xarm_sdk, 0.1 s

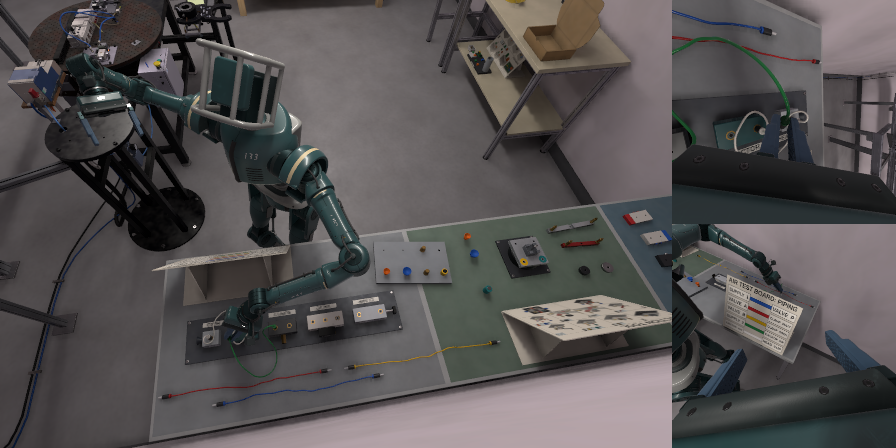R 331 -262 1361, 35 74 -58, 93 -19 32, 110. L 554 292 1002, 59 -25 -77, 36 -78 52, 12. Base. Camera 527 656 2099, -40 -27 -88, -59 81 3
right.set_servo_cartesian([330.7, -261.6, 1361.1, 150.8, -48.7, 101.3])
right.set_gripper_position(850)
left.set_servo_cartesian([554.4, 292.1, 1002.0, 146.0, -21.6, 38.8])
left.set_gripper_position(94)
base.move(0.0, 0.0, 0.0)

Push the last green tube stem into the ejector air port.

right.set_servo_cartesian([330.6, -261.5, 1361.1, 150.8, -48.7, 101.3])
left.set_servo_cartesian([540.1, 294.2, 1005.9, 152.6, -30.5, 27.4])
left.set_gripper_position(2)
base.move(0.0, 0.2, 0.0)
